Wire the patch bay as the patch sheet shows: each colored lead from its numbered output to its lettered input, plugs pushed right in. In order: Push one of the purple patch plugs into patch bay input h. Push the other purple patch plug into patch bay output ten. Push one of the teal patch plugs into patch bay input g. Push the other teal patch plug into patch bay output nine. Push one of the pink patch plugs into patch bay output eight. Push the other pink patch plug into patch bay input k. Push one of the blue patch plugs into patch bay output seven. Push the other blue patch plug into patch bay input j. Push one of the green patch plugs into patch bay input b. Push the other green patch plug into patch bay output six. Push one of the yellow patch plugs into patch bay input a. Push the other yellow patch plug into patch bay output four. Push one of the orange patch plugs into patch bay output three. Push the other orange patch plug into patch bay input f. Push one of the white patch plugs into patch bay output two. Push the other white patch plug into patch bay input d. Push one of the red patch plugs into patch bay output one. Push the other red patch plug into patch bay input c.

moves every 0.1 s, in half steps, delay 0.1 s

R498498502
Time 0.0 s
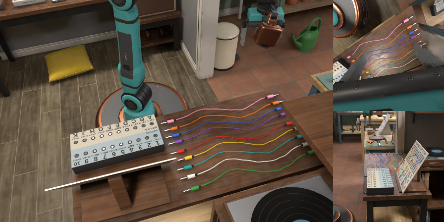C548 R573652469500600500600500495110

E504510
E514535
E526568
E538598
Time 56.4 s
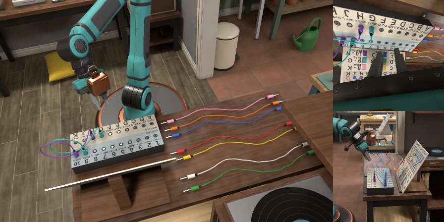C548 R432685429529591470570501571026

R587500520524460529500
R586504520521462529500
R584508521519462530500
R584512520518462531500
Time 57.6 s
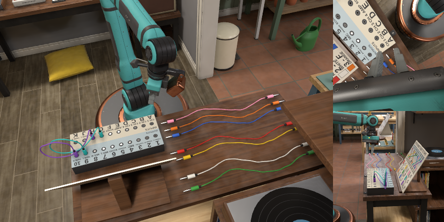C548 R474690439475597502510501599026

R581556522500460538500
R570572519497464536500
R557576515496468530500
R543572512497474524500
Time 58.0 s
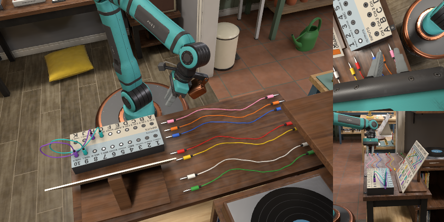C548 R490701443451587492484500599026

R531556510497480518500
R517532506
hold
hold
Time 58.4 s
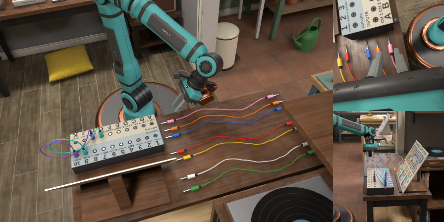C548 R495710444443581484473500596026

hold
R499498502500500500500
R498500501
R488520499
R476546497
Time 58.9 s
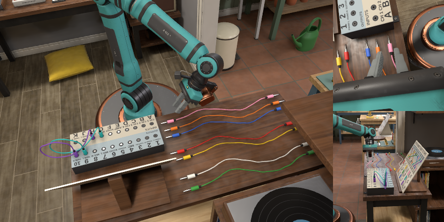C548 R495710444443581484473500596026

R468566495
R470572496
R480562498
R489548501
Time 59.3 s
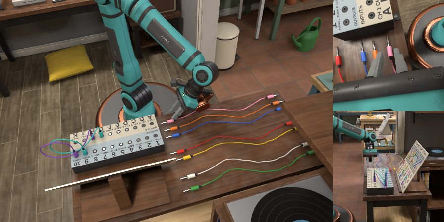C548 R490722443443581484473500596026

R496530501
hold
hold
hold
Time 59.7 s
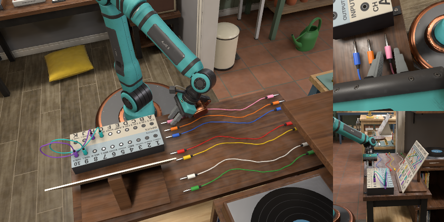C548 R489728443443581484473500596026

R499498502500502500474
hold
R499498502
hold
